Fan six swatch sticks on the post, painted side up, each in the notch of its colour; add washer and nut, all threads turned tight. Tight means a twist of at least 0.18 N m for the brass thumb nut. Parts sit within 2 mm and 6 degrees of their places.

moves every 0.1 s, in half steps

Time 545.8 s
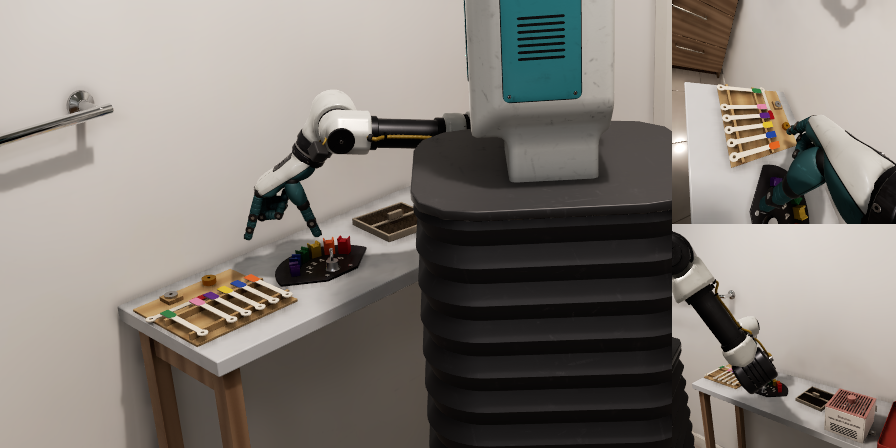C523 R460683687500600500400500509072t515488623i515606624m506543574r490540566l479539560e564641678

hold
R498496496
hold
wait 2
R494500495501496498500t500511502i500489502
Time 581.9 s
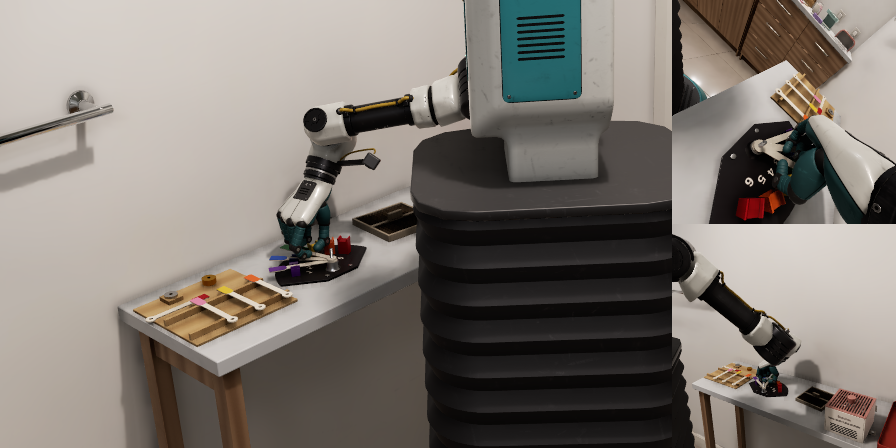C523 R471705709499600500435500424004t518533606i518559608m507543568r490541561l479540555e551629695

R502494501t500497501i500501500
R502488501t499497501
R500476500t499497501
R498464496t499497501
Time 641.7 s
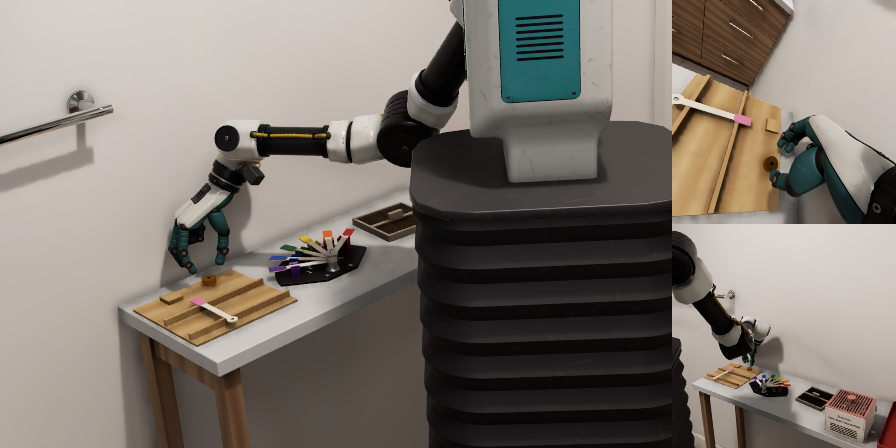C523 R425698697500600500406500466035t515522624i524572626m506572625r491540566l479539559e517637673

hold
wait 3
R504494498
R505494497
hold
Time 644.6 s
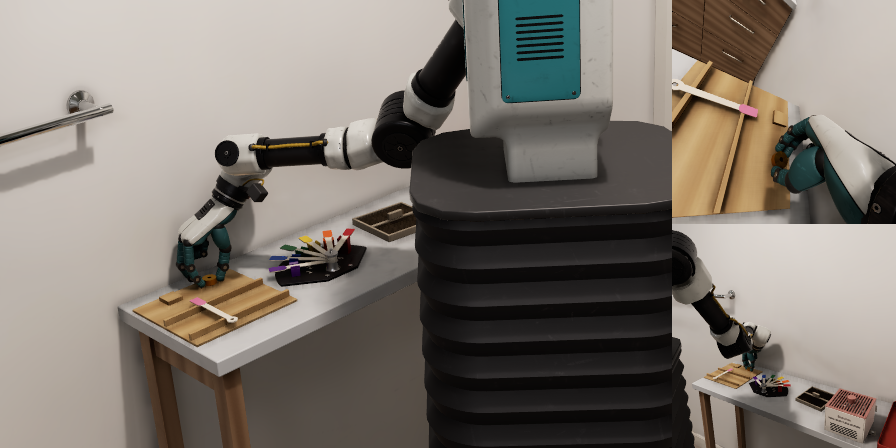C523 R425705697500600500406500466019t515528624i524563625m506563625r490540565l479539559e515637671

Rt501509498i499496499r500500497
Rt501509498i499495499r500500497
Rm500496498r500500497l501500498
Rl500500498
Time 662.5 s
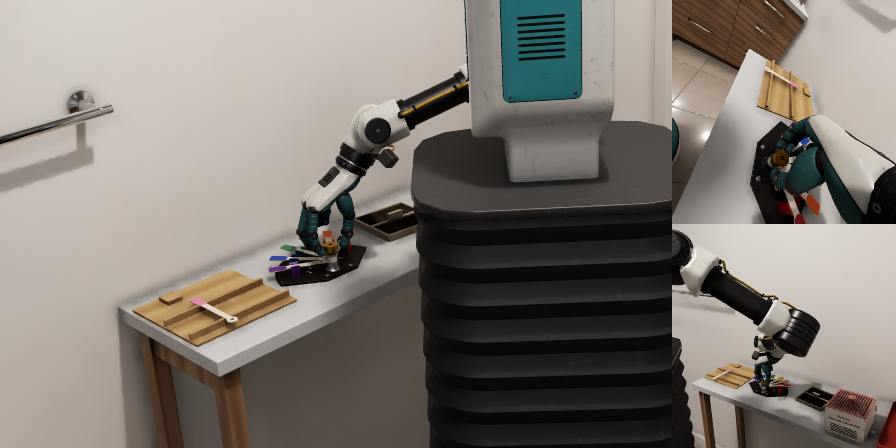C523 R480697703500600501409500458031t515523624i524569626m506570625r490540566l479539560e574615703

R498496499500426500500
R497496497498422499500
R498496496498416499500
R498496496500406500500
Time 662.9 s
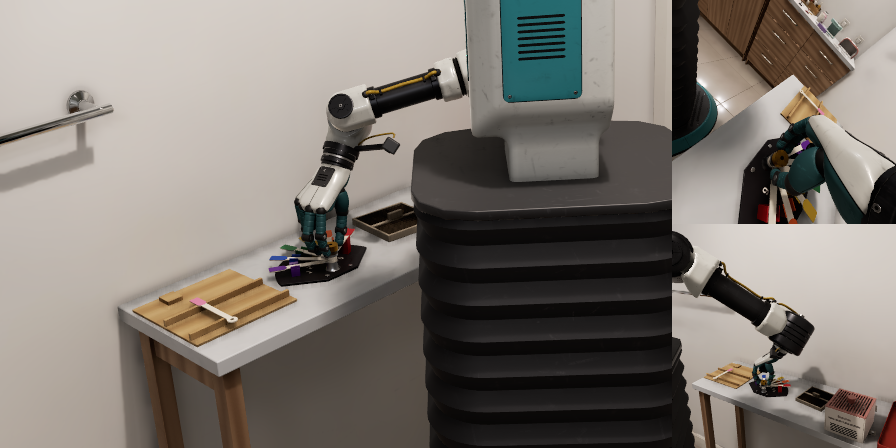C523 R480697703500600500444500417031t515523624i524569626m506570625r490540566l479539560e564618703

R500496497500396500500
R498498499500388500500
R498498496500396497500
R498496496500434497500
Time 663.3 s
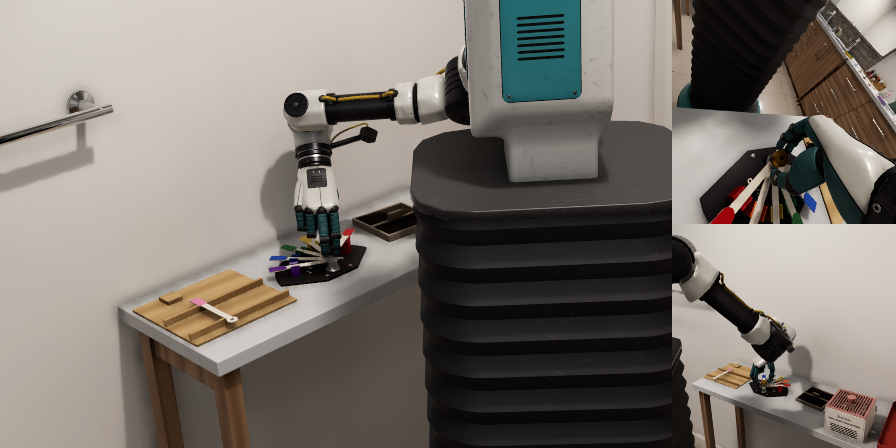C523 R480697703499600499510499401031t515523624i524569626m506570625r490540566l479539560e545630695

R500496497501470498500
hold
R504498498501500498500
hold
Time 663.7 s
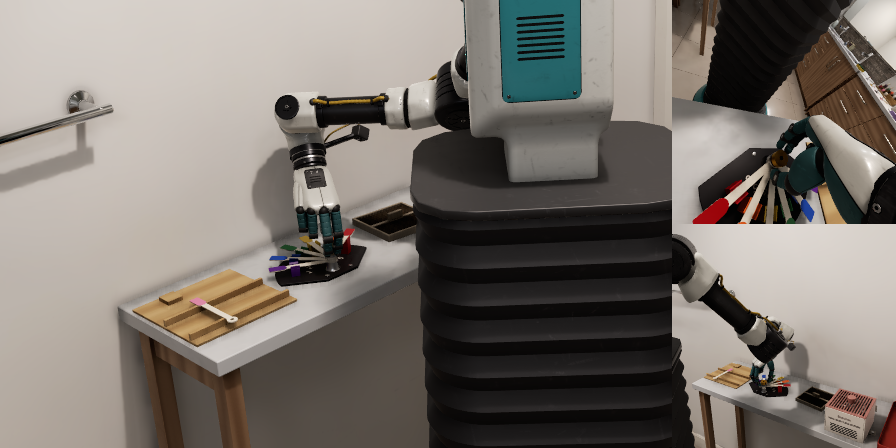C523 R480697703500600500516500401031t515523624i524569626m506570625r490540566l479539560e541631692

Rt500501500i500498500m501498500
Rt500505500i500494500m501495500
Ri500494500m500495500
Rt500505500i500494500m500494500
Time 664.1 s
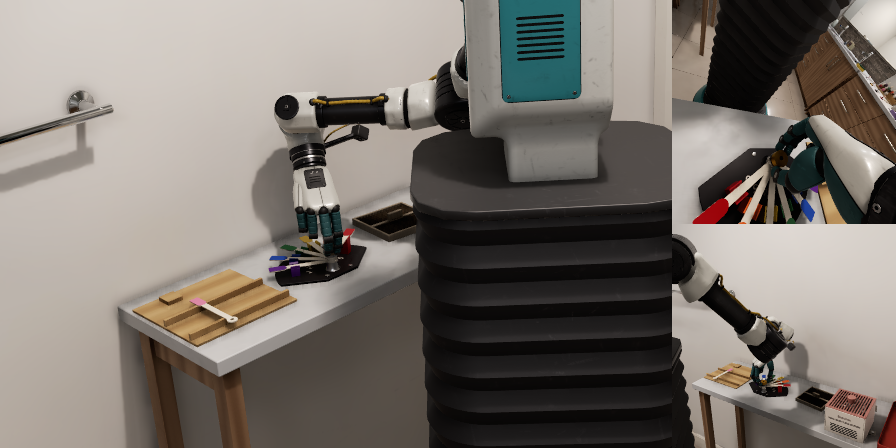C523 R480697703500600500516500401022t515528624i524564626m506566626r490540566l479539560e541631692

Rt500504500i500493500m500494500
Rt500499500i500499499m500494500
Rt500501500i499497499m500499500
Rt501507498i499494498m500498498r500500499l500500499
Rt501513497i499491498m500496497r500500497l500500497
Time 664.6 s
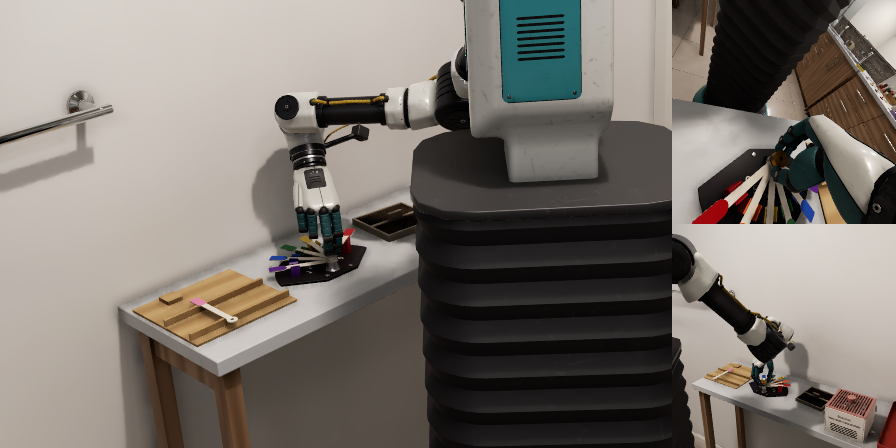C523 R480697703500600500516500401019t515528625i524563626m506562626r490540566l479539559e541631692

Rt501511497i499492498
Rr500500497l501500497
R501498498500528500500r500500497l501501497
R501498498502570501500r500500497
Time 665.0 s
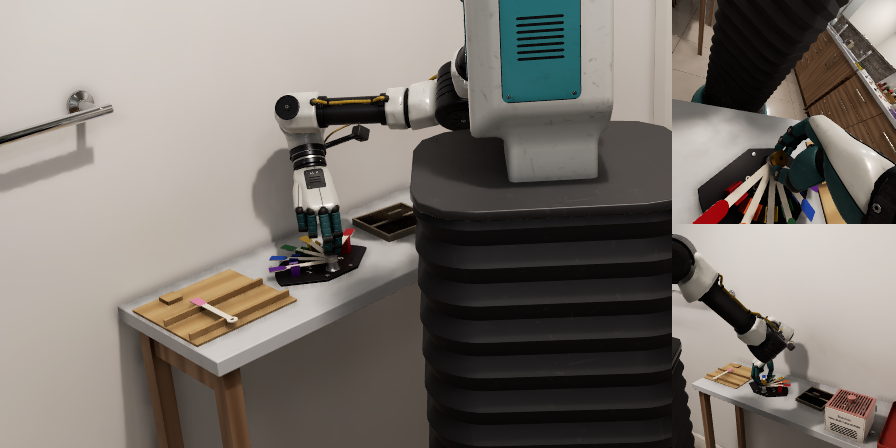C523 R480697703500600500510500401018t515529624i524562626m507562625r490540562l479539555e543631693

R503498500502600501500r500500497l500500498
R503496500500610500500t502511497i498492497m499495498r500500497l500500498
R501496498499606502500t503513496i498490497m499493498l500500498
R501498498499592502500t504514496r500501498l500501498
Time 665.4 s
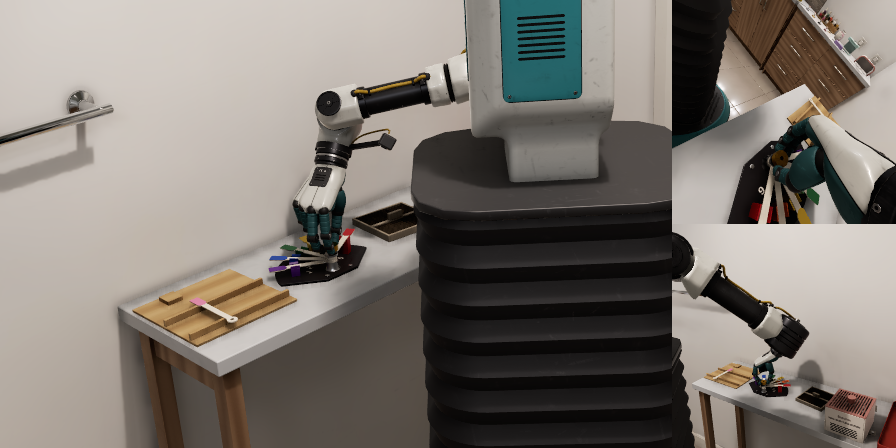C523 R480697703501600501445501417017t513530624i524562626m506562625r490540558l479540553e561620702

R501498498500586500500
R501498498500578500500r499501499l500501499
R500498497502572501500r499501499l500501499
R501498496502568501500
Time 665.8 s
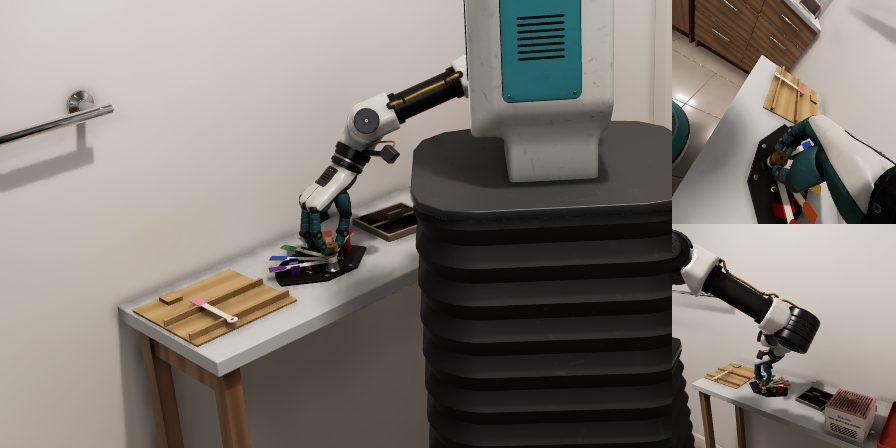C523 R480697703501600500410501457017t514530624i524562626m506561625r490541557l478541551e572615704

R501498496499570502500
R501498496499572502500r500501499
R501498496500572500500
R500498494501576498500
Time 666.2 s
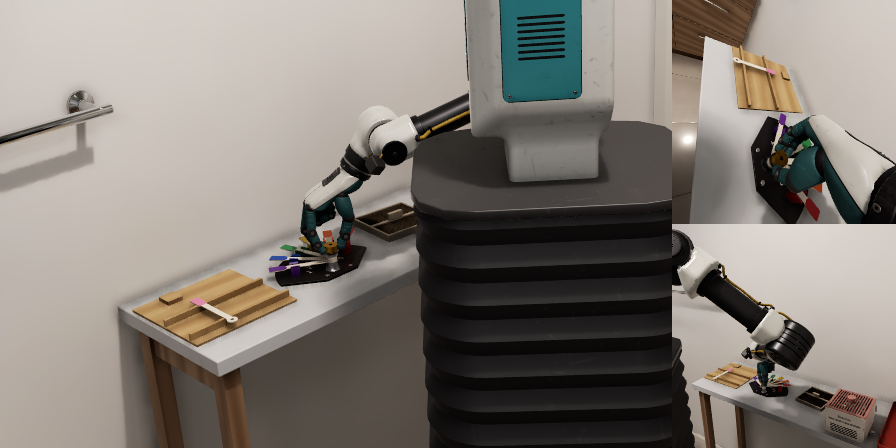C523 R480697703500600500400500503017t514530624i524562626m506561625r490542556l478541551e579622696

R498498496501590498500
R498498496502604501500
R498498496502614501500
R498498496500616500500
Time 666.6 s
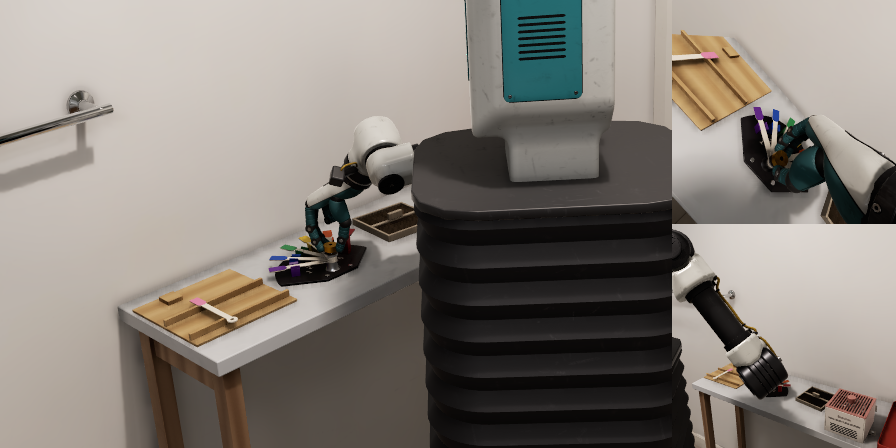C523 R480697703499600500423500563017t514530624i524562626m506561625r490542556l478541551e579638677

R498498496501618498500
R497498497501616498500
R495498496500618497500
R495498496498616499500
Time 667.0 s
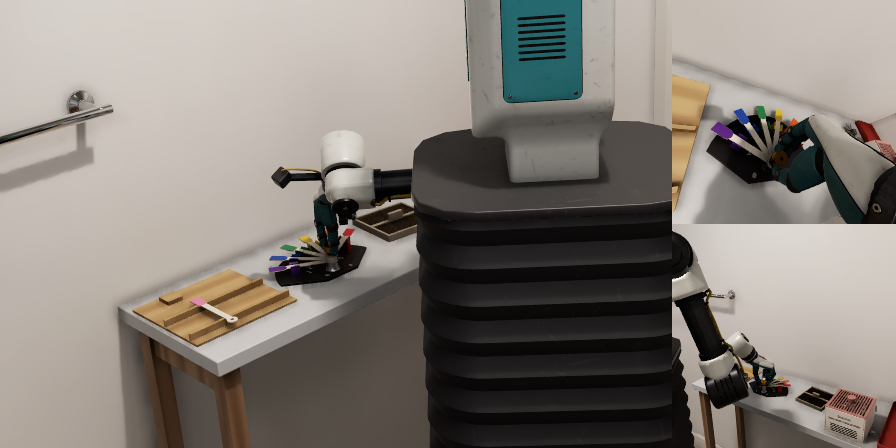C523 R480697703500600500491500600017t514529624i524562626m506561625r490542556l478541551e561650659

R495498496500616500500
R495498496501610498500t505514496r500501500
R495496496500572497500
R495496496498532499500
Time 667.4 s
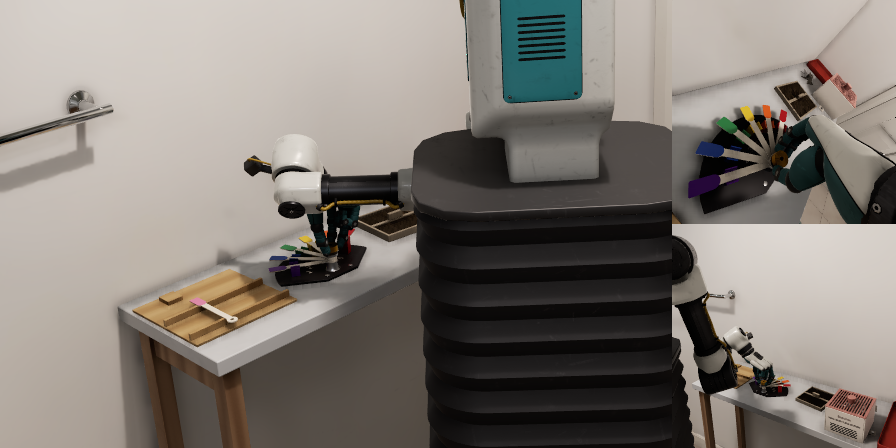C523 R480697703500600501556500583017t514530624i524562626m506561625r490543556l478541551e542651656

hold
R497496497500502500500
hold
hold
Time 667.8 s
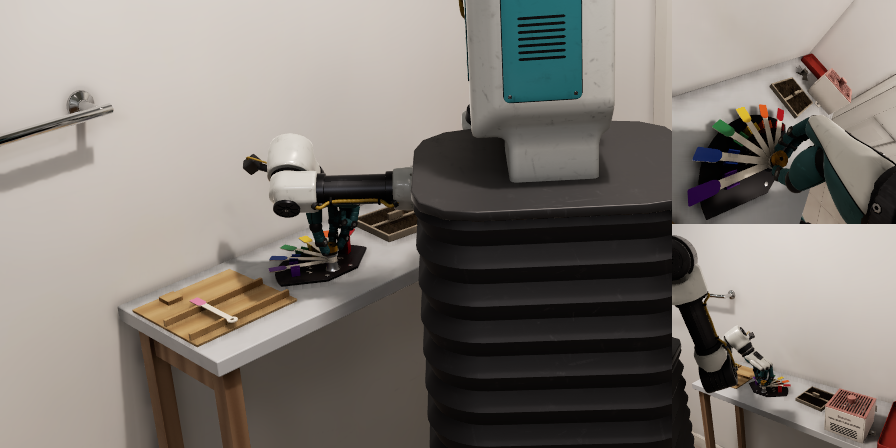C523 R480697703500600500559500581017t514529624i524562626m506561625r490543556l478541551e541651656

Rt502507499i499495499m500497499
Rt499500500i500499500m500499500
Rt500498500i500502500m500502500
R495498496t500496500i500504500m500504500
Rt501494499i500509499m500508499r500499502l500499501
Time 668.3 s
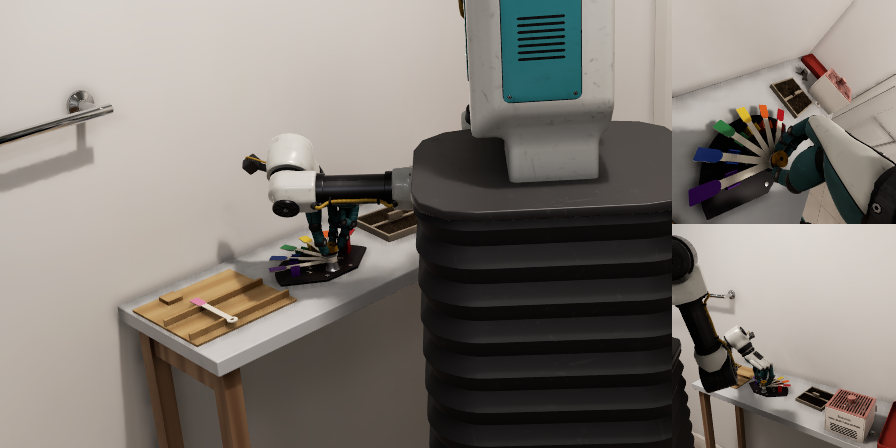C523 R480697703500600500559500581022t514527624i524564626m506564626r490543556l478541551e541651656

R497498497t501496500i499507499m500508499r500500504l500498505
Rt501499500i499504499r500499504
Ri499500500m500501501r500497504
R501498498500476500500i500499500r500497504l501500502
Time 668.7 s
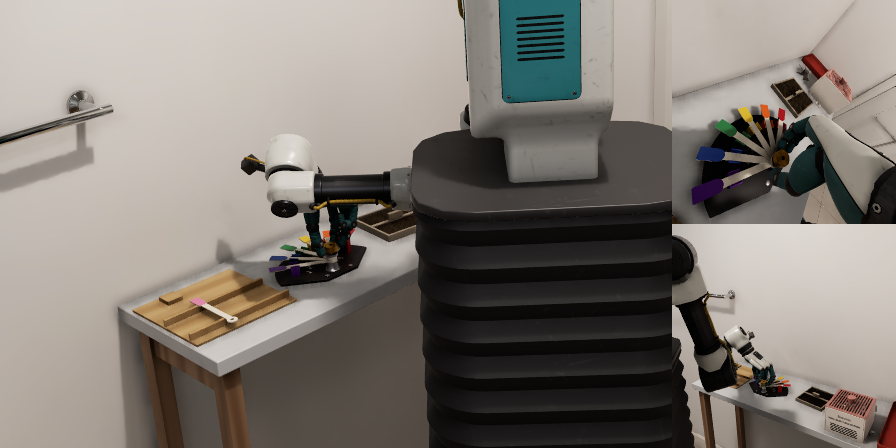C523 R479697703500600500559500581032t515523624i523571625m506571625r490541561l478539555e541651656

R501498498500434500500r500499505
R503498497500402500500l500500502
R504496498502386501500r500500502l500500502
R504496498502384501500r500500501
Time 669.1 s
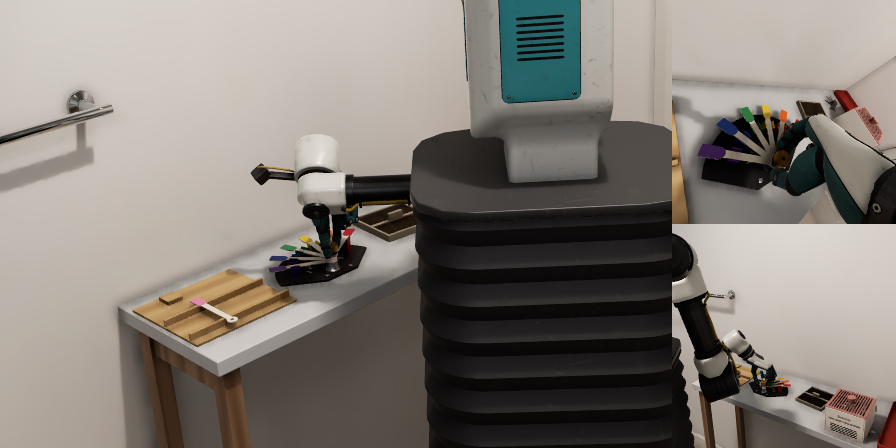C523 R480697703500600500507500600031t515524624i524570625m506570626r490540566l478539558e556651656

R501496498502384501500l501500502
R500496497500386500500
R498496499499386502500
R498496499499382502500
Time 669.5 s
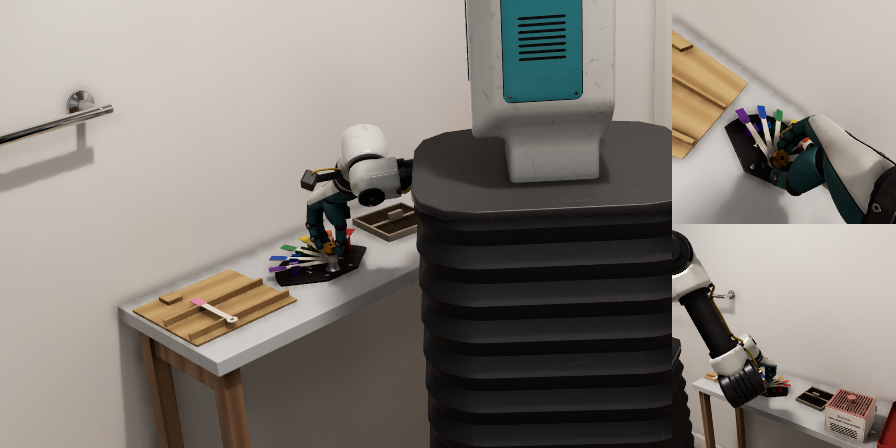C523 R480697703501600500434500575031t515524624i524570625m506570626r490540566l479539559e576642671

R500496497499384502500
R500496497499392502500
R498496499499410502500
R497496500500420500500
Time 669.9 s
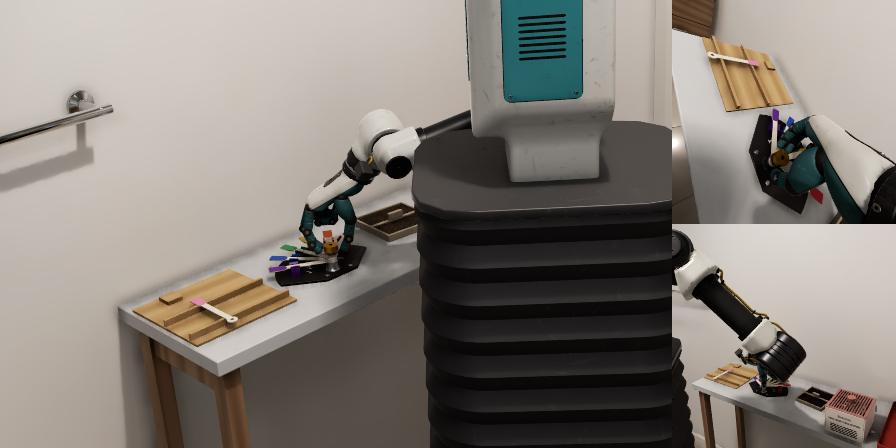C523 R480697702500600500401500512031t515524624i524570625m506570626r490540566l479539560e580625692

R497496500500426500500
R498496499500428500500
R498496499500432500500
R498496499500432500500
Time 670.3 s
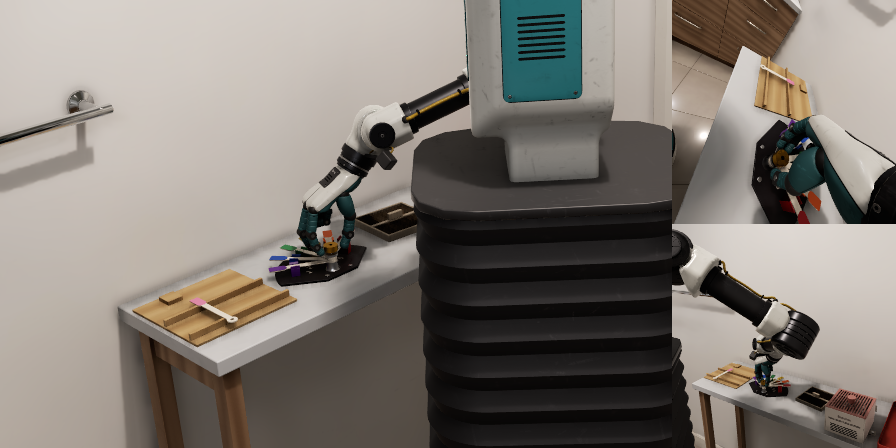C523 R480697703500600501407500464031t515524624i524570625m506570626r490540566l479539560e574615703

R497496500500428500500
R497496497498424499500
R498496496498418499500
R498496496500408500500
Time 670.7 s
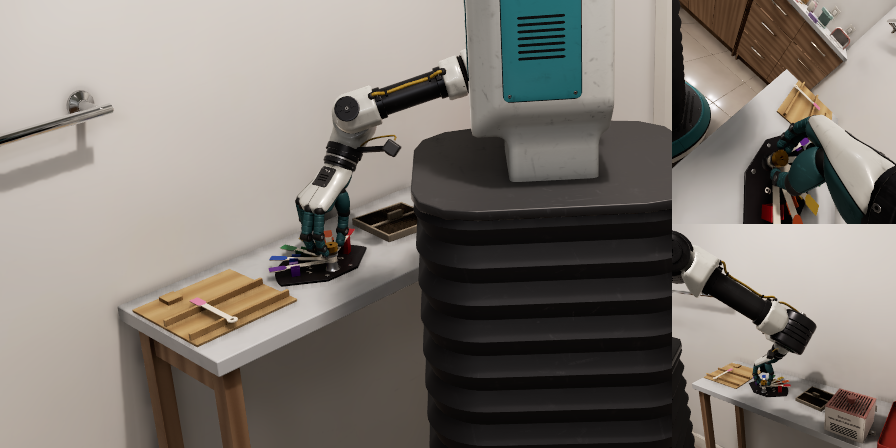C523 R480697703500600501436501423031t515524624i524570625m506570626r490540566l479539560e564618704

R498496496500396500500
R498498496500388500500
R500498497500392497500
R500496497500426497500
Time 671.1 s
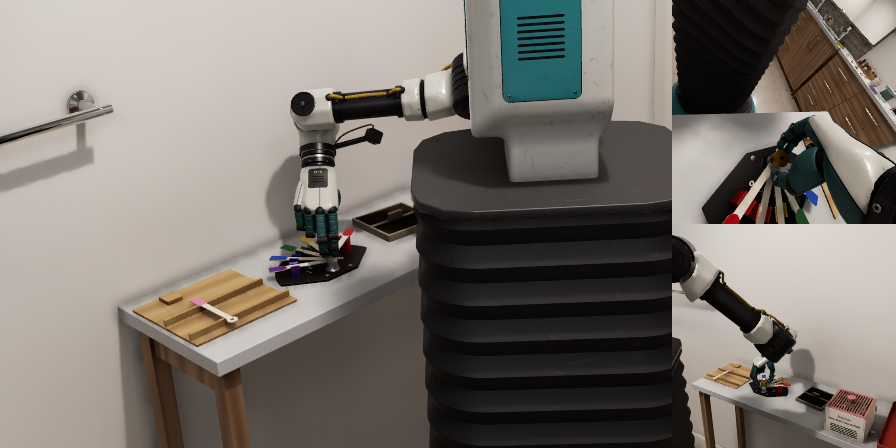C523 R480697703499600500502500400031t515524624i524570625m506570626r490540566l479539560e546630695

R500496497
hold
hold
hold
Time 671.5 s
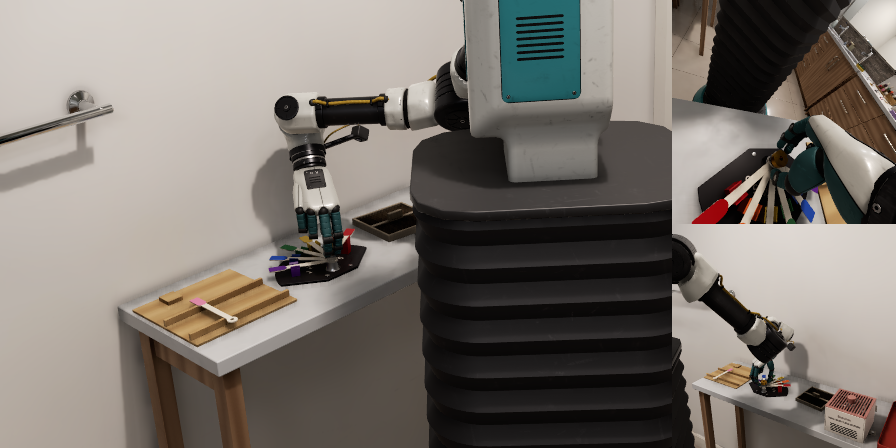C523 R480697703500600500516500401031t515524624i524570625m506570626r490540566l479539560e541632692

hold
Rt500504500i500495500m500494499
hold
Rt500504500i500495500m500494500
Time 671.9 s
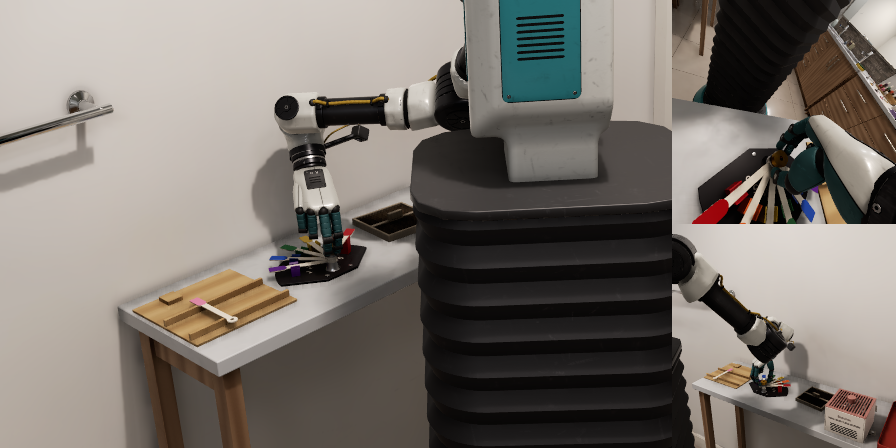C523 R480697703500600500516500401024t515527624i524566625m506566625r490540566l479539560e541632692

Rt500504500i500495500m500496500
Ri500495500m500495500
Rt500498500i500497500m500495500
Rt500502499m500499499
Rt501509498i499496498m500498498r500500498l500500499
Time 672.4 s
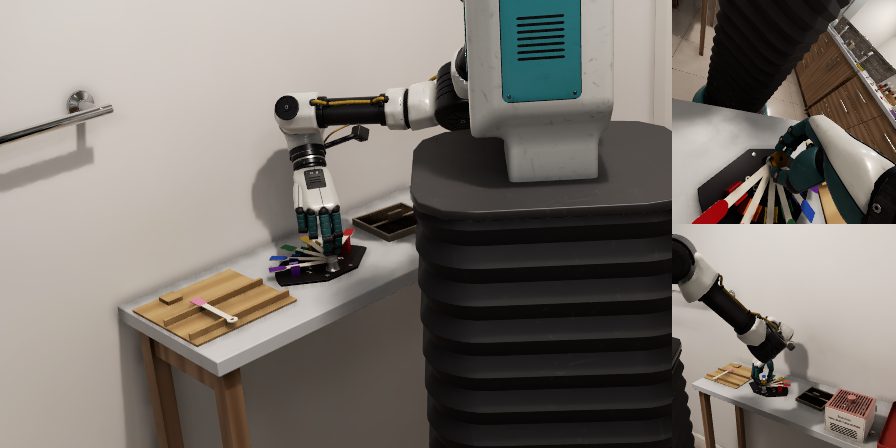C523 R480697703500600500516500401020t515527624i524563626m506561626r490540566l479539560e541632692

Rt502515497i499494498m500496498r500500497l500500497
Rt502515496i499493498m500494498r500500497
R501496498500506500500i499492498r500500497l501500497
R501498498500542500500m500493497r500500497
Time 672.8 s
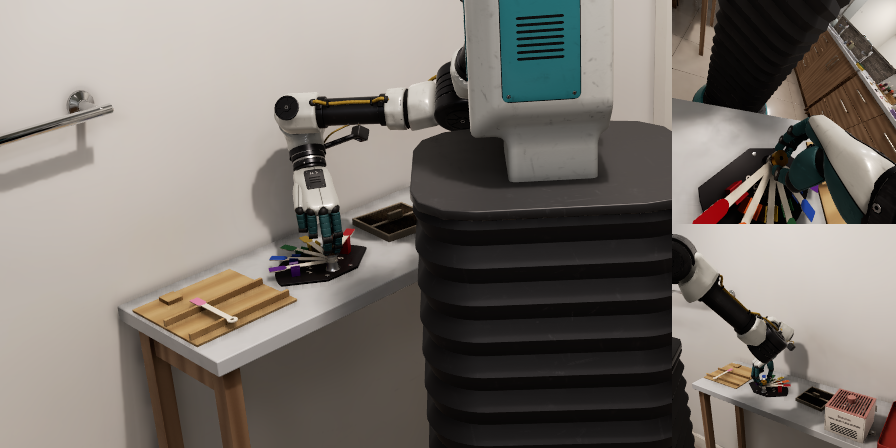C523 R480697703500600500515500401017t515530624i524563626m506561625r490540563l479539556e541631692

R501498498502584501500r500500497l501501498
R503496500502608501500r500500497l500500498
R504496498499610502500
R501498498499602502500r500501497l500500498
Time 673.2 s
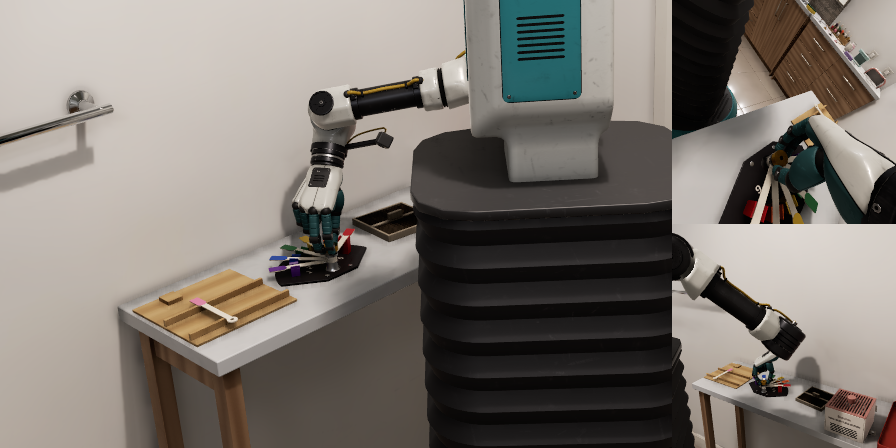C523 R480697703500600501454501411017t514530624i524563626m506562625r490540559l479540554e559622701

R501498498500594500500
R503498497500584500500
R501498496500578500500r499501499l500501499
R501498496499572502500
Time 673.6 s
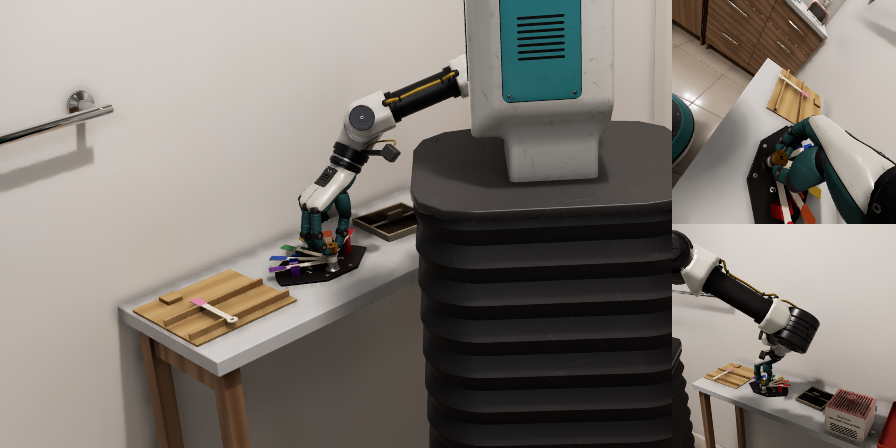C523 R480697703501600500413501451017t514530624i524563626m506562625r490541557l479540552e571615704

R501498496500570503500
R501496496502570501500t504513496r500501499l500501499
R500496494502572501500
R498498496500572500500
